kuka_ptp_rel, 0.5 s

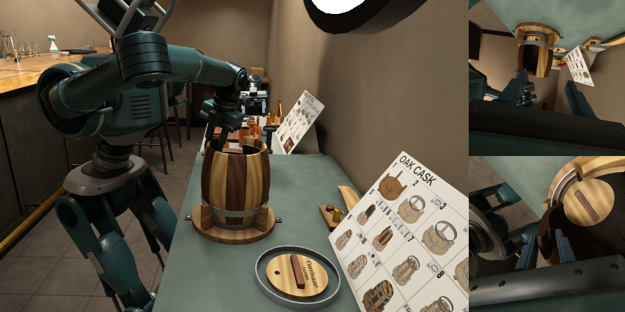R joints 114 16 -103 105 -54 78 -1, 321 6 219, -26 4 -97, 96 -12 -26, 30. L joints 68 114 -83 109 164 -69 -104, 307 384 231, 32 -85 -41, 95 32 9, 66. Torso joints 379. Base. Camera 705 -790 531, -35 87 -36, 92 38 4

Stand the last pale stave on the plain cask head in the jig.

R: PTP_REL {A1 1.88, A2 0.15, A3 1.54, A4 -2.31, A5 2.41, A6 2.98, A7 -1.32}
R: GRIP(35.9)
L: PTP_REL {A1 -0.03, A2 0.02, A3 -0.08, A4 0.01, A5 0.03, A6 0.03, A7 -0.12}
